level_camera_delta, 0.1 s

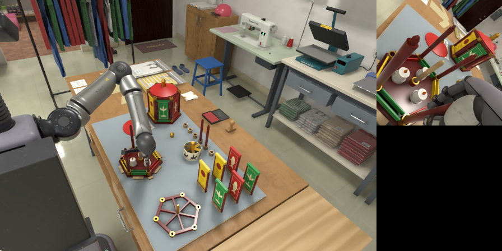R -144 805 749, 0 100 -3, -3 3 100, 7, tips 12 25 105, 20 44 105, 5 45 106, -9 36 48. Base. Camera 931, 3 63 78, 100 -5 0

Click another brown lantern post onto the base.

R500518499500500500493t499509498i499498499m499494497r500500500
